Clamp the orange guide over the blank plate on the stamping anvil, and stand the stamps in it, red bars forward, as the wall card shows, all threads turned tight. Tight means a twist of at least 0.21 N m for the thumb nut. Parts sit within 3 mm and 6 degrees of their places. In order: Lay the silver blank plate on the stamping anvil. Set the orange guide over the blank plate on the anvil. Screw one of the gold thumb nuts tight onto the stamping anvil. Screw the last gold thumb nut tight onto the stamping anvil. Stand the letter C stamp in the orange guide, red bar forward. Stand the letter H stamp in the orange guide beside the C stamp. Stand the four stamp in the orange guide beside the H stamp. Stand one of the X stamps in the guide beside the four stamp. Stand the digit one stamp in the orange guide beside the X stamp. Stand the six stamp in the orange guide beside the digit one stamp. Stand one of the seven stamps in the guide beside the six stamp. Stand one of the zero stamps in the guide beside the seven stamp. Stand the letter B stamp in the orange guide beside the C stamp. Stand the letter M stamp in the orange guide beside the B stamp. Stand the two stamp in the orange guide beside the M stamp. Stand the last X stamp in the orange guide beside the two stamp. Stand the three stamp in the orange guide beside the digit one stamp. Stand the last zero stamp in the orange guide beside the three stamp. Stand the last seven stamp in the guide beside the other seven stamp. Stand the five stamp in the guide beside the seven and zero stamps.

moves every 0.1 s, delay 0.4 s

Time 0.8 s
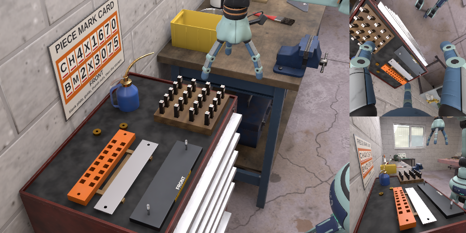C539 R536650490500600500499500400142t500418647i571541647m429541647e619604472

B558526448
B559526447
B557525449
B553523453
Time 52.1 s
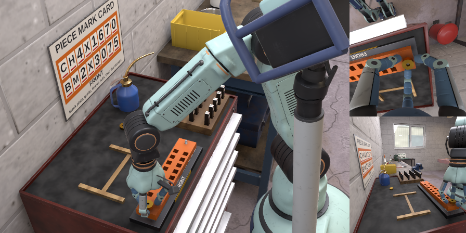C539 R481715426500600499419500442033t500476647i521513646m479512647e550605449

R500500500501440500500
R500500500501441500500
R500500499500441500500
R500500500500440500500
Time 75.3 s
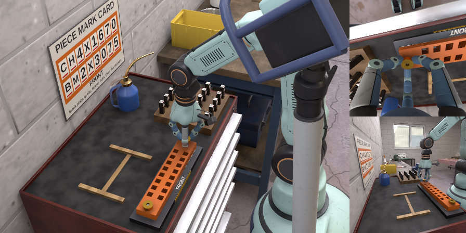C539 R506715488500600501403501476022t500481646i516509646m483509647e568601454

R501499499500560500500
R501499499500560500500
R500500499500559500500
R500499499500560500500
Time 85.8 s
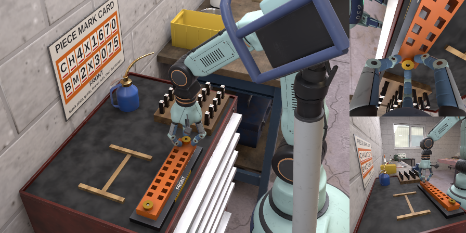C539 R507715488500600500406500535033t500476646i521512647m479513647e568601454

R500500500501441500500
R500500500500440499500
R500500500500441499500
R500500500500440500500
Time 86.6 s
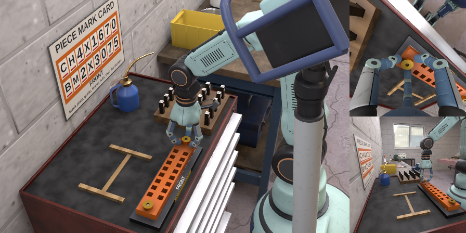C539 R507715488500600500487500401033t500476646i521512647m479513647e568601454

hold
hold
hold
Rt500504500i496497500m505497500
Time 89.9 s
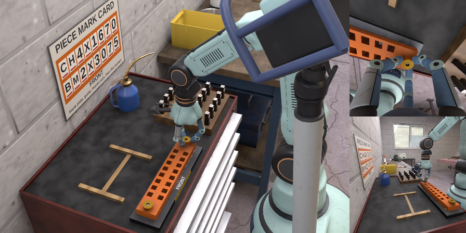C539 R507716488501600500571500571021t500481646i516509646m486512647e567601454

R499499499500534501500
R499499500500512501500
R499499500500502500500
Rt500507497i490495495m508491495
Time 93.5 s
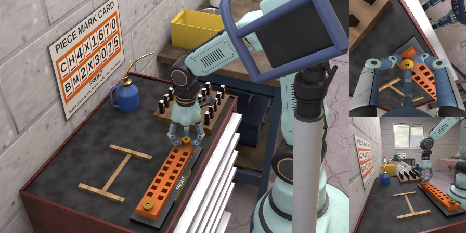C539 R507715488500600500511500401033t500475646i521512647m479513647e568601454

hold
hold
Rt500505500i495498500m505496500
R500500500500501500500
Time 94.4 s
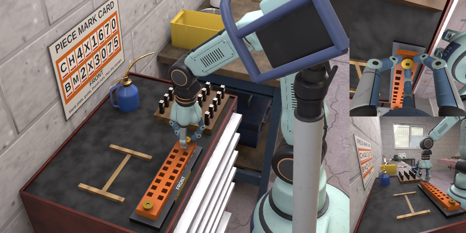C539 R507715488500600500575500434027t500478647i519511647m482510647e567601454

R500500500500560500500t500511496i487493494m513490493
R500500500500559500500t500510496
R500500501500559500500i489494495m512491493
R501500500500560500500
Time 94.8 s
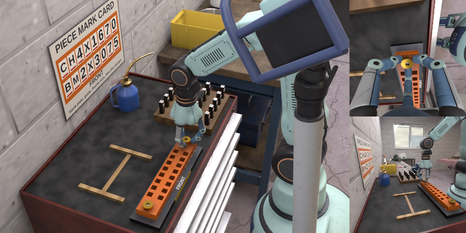C539 R507715488500600500543500410024t500479647i517510647m485511647e568601454

R501500500500559500500
R501500500500559500500
R501500500499559500500
R501499500499559500500
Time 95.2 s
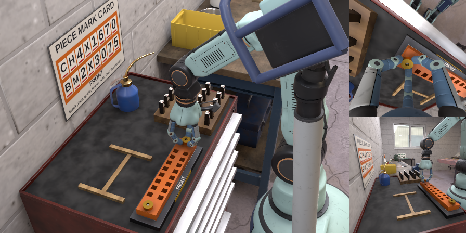C539 R506715488500600500456500410021t500480646i515509646m486510647e568601454

R501499499500559500500
R501500499500559500500
R501500499500560500500i490493494m511490493
R501499499500559500500
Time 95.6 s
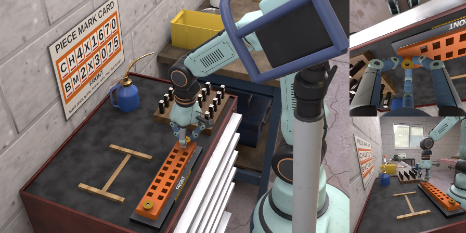C539 R506715488500600500401500489021t500480646i515510646m486511647e567601454

R501499498500559501500
R501500498500559501500
R501499498499560500500
R500499498499560500500
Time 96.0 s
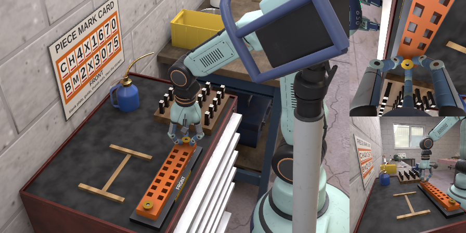C539 R506715488501600500422500563021t500480646i515510646m486511647e567601454

R500499499500560500500
R500499499500559500500
R500499499500559501500
R499499499500560501500i489492494m511488493
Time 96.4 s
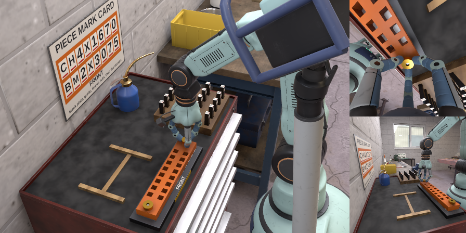C539 R507715488500600500500500600021t500481646i515510646m486511647e567601454

R499499499500560500500
R499499499500560500500
R499499499500555500500
R499499499500535500500
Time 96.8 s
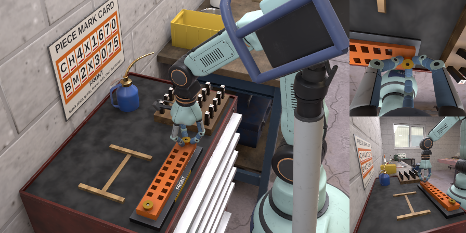C539 R507716488500600500578500562021t500481646i516510646m486511647e567601454

R499499500500512500500
hold
hold
R499499500500497500500t500507497i491495496m508492495
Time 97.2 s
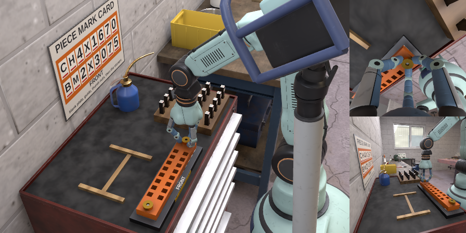C539 R507716488500600500598500479021t500480646i516510646m486510647e567601454

R499499500500490500500t500502499i497498499m503497499
R499499500500470500500t500499500i501500500m499501500
R499499500500451500500t500497500i503501500m498502500
R499499500500443500500t500496500i504501500m497502500
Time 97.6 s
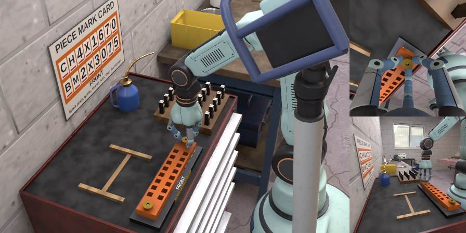C539 R507716488500600500595500469021t500480646i516509646m486510647e567601454

R500500500500440500500
R500500500500441500500t500499500m498501500
R500500500500441500500m498501500
R500500500500442500500i501500500m497501500
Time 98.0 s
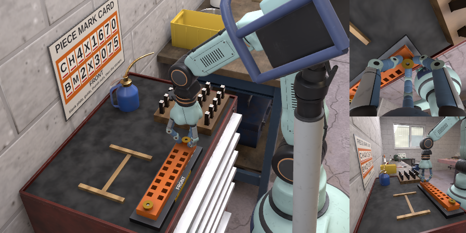C539 R507715488500600500599500510025t500479646i517512647m484511647e567601454

R500500500500441500500m497500500
R500500500500441500500t500499500
R500500500500441500500
R500500500500441500500
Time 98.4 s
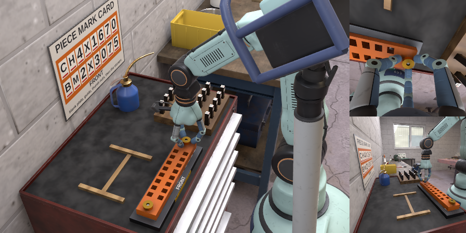C539 R507715488500600500554500584030t500476646i520512647m482513647e567601454

R500500500500440499500
R500500500500441499500
R500500500500440500500
R500500500500440500500
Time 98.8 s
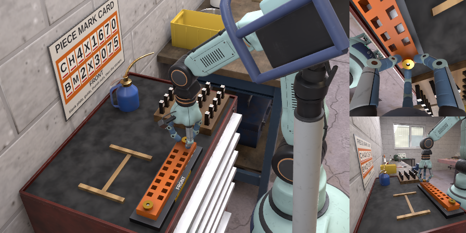C539 R507715488500600500468500595032t500476646i521512647m479513647e568601454

R500500500500440500500
R500500500500441500500
R500500500500441500500
R500500500501440500500
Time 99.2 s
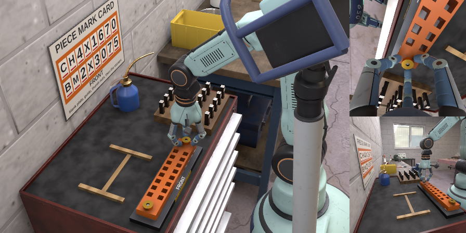C539 R507715488500600500406500534033t500475646i521512647m479513647e568601454

R500500500501441500500
R500500500500441499500
R500500500500441499500
R500500500500440500500
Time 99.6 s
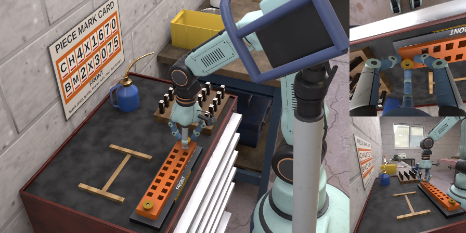C539 R507715488500600500415500447033t500475646i521512647m479513647e568601454

R500500500500441500500
R500500500500441500500
R500500500500444500500
R500500500500466500500
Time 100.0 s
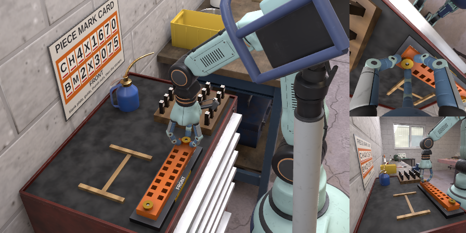C539 R506715488500600500499500400033t500475646i521512647m479513647e568601454

R500500500500487500500
hold
hold
R500500500500501501500t500505500i496498500m505497499
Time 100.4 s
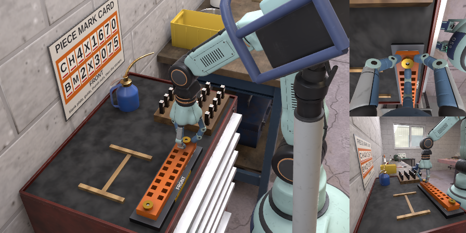C539 R507715488500600499568500427033t500475646i521512647m479513647e567601454

R500500500500502500500
R501500500500504500500i495498500m505497500
R500500500500508500500t500505500i498499500m504497500
R500500500500526500500t500499500i500500499m504497500
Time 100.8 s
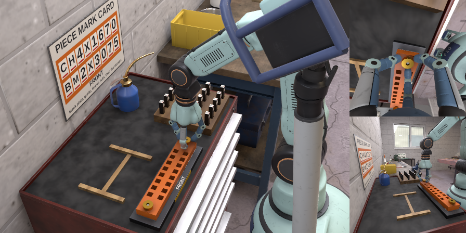C539 R506715488500600499576500435033t500475646i521512647m479513647e568601454

R500500500500545500500t500505498i492496497m506496497
R500500500500554500500t500514493i481489489m517489489
R500500500500556500500t500524487i472484481m526483480
R500500500500556500500t500525486i472484480m527482479
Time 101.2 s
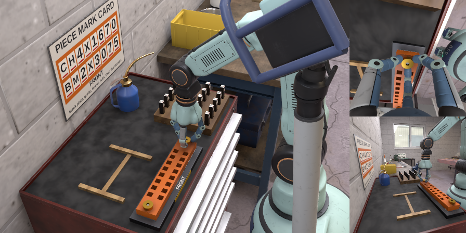C539 R507715488500600500568500426024t500480647i518510647m484510647e568601454

R500500500500556500500i473484481
R501499500500555500500
R501499500500556500500i474483482m525482480
R501499500500556500500m526481480
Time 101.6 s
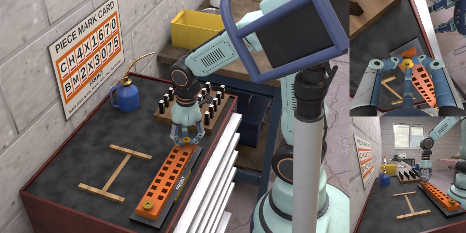C539 R506715488500600500505500400020t500481646i515509646m486510646e568601454

R501499500500555500500
R501499500499555500500
R501499499499556501500
R501499499500556500500
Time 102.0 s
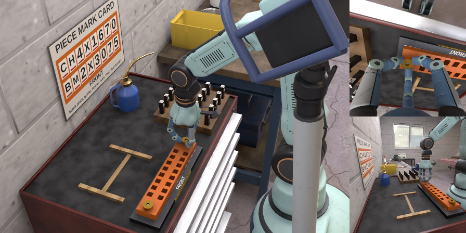C539 R506715488500600501422500438019t500481646i514509645m486510646e568601454

R501499499500555500500
R501499499500555500500i475482481m525480479
R501499499500554500500
R501499498500544500500
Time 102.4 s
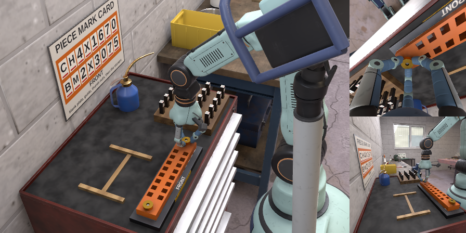C539 R506716488500600500400500506019t500481646i514509646m486510646e567601454

R501499498500534501500
R501499498500529501500
R501499498500528500500
R500499498499527500500
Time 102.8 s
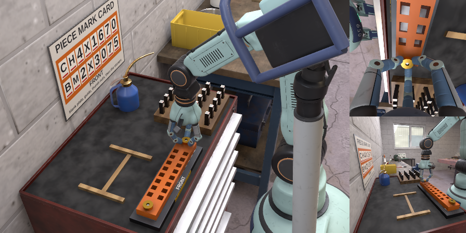C539 R506716488501600500436500577019t500481646i514509646m486510646e567601454

R500499498499527500500
R500499498500527500500i476481481m525479479
R500499498500528500500
R500499498500527500500
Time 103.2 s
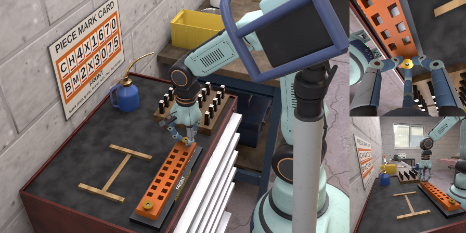C539 R507716488500600500484500599020t500481646i514510646m486510646e567601454

R500499498500527500500
R499499498500527500500
R499499498500528500500
R499499498500527500500
